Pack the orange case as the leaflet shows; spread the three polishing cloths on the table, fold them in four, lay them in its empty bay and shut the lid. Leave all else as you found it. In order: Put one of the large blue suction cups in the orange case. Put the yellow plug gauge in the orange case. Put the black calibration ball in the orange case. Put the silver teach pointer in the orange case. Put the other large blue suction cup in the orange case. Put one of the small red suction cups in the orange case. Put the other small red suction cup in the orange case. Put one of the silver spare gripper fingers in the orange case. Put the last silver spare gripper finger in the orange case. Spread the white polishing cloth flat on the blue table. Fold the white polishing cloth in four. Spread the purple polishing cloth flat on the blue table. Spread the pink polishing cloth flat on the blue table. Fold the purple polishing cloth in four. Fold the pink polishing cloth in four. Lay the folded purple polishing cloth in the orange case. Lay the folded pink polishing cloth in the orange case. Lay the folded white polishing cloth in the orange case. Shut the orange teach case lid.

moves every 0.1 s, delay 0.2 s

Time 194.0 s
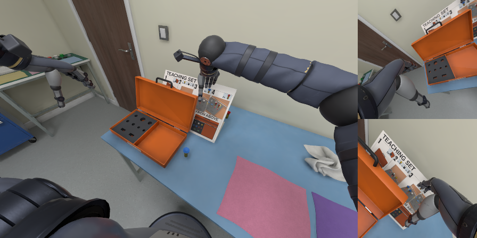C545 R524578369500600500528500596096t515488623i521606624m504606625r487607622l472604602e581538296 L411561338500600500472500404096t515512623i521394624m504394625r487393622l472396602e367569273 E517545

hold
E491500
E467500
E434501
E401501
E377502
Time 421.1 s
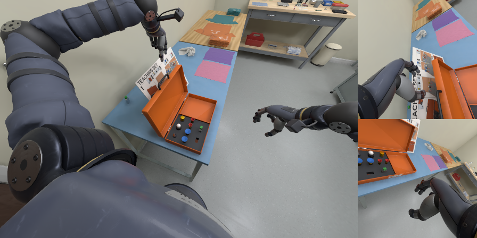C555 R582605315499600500477500597052t515513624i524581625m506580626r490540566l478539559e630550223 L475576399502600499496499400051t515486624i524420625m506420625r490460566l478461559e405538332 E532554

L452501519500496502500
L452502518500496502500
L452504518500497502500e488504489
L452508516501497502500
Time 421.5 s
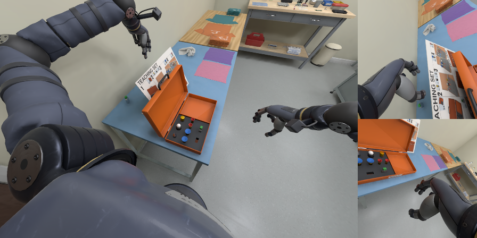C555 R582605315499600500477500597052t515513624i524581625m506580626r490540566l478539559e630550223 L454577407499600500501500400051t515486624i524420625m506420625r490460566l478461559e398543327 E532554

L456517510501497501500
L460530503500498501500
L468538497
L475544491
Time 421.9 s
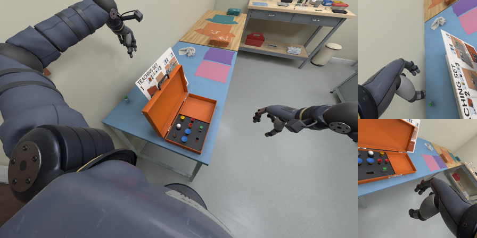C555 R582606315499600500477500597052t515513624i524581625m506580626r490540566l478539559e630550223 L434581413497600500505500400051t515486624i524420625m506420625r490460566l478461559e393546322 E532554

L478546489
L479546488
L479546488
L479547489
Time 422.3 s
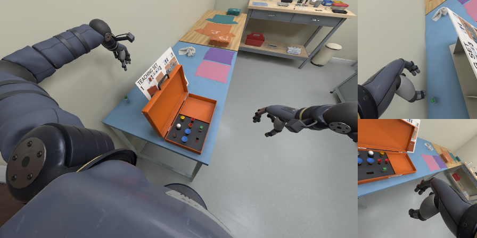C555 R582606315499600500477500597052t515513624i524581625m506580626r490540566l478539559e630550223 L422599410496600500506500400051t515486624i524420625m506420625r490460566l478461559e386553315 E532554

L479547489
L479546489
L481540490
L485534491
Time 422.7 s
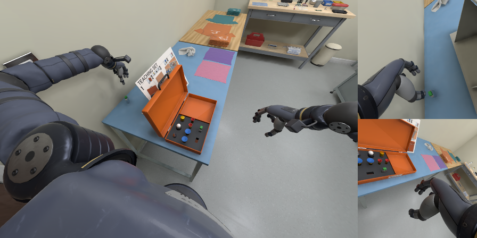C555 R582606315499600500477500597052t515513624i524581625m506580626r490540566l478539559e630550223 L413619406496600500506500400051t515486624i524420625m506420625r490460566l478461559e382556309 E532554

L489526493
L492518495
L496509498
hold
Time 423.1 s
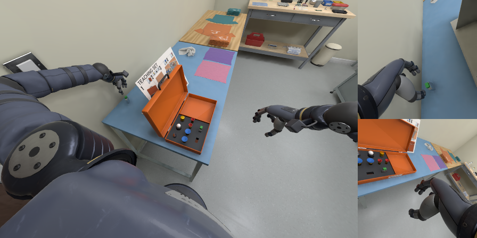C555 R582606315499600500477500597052t515513624i524581625m506580626r490540566l478539559e630550223 L407634402496600500506500400051t515486624i524420625m506420625r490460566l478461559e381557308 E532554

hold
hold
hold
L500508500
L500517500
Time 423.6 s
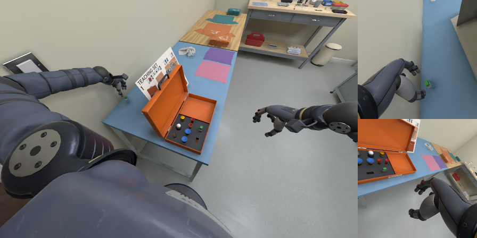C555 R582606315499600500477500597052t515513624i524581625m506580626r490540566l478539559e630550223 L405636401496600500506500400051t515486624i524420625m506420625r490460566l478461559e381557308 E532554

L500522500
L501522501
L501523500
L500523499
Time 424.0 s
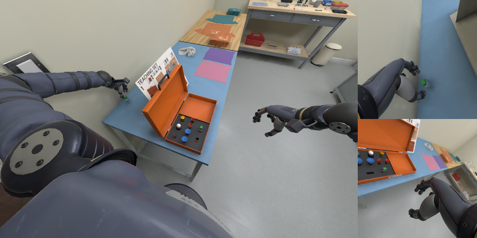C555 R582606315499600500477500597052t515513624i524581625m506580626r490540566l478539559e630550223 L405644401496600500506500400051t515486624i524420625m506420625r490460566l478461559e383557310 E532554

L500518500
L500512500
L500506500
hold
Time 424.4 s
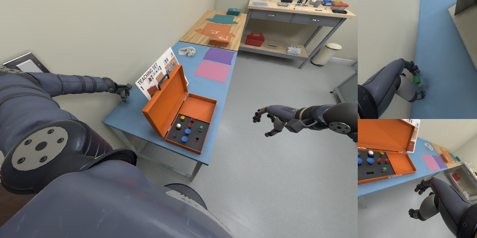C555 R582606315499600500477500597052t515513624i524581625m506580626r490540566l478539559e630550223 L406652401496600500506500400051t515486624i524420625m506420625r490460566l478461559e386557315 E532554

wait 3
Lt500491500i500508500m500508500
Lt500488500i500512500m500512500
Lt500488500i500512500m500512500
Lt501498500i500501500m500501500
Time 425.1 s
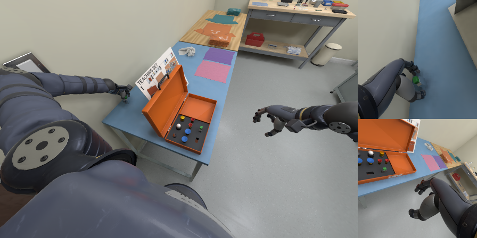C555 R582606315499600500477500597052t515513624i524581625m506580626r490540566l478539559e630550223 L406653401496600500506500400048t515485624i524422625m506421625r490460566l478461559e387557316 E532554

Lt501494499i500502499m500502499r500499498l501500499
Lt501488497i499505499m500505498r500500497l501500497
Lt501487497i499507499m500507498r500500497
Lr500500497
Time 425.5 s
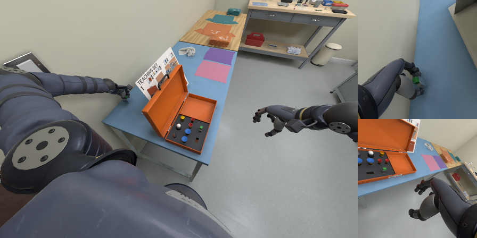C555 R582606315499600500477500597052t515513624i524581625m506580626r490540566l478539559e630550223 L406653401496600500506500400030t515475624i524430625m506430625r490460566l478461559e387557316 E532554

Lt501489498i499506499r500500497l501500498
Lr500500497l501499498
Li499506499m500506499r500500497l500500498
Lt501488497i500507498r500500497l500500498
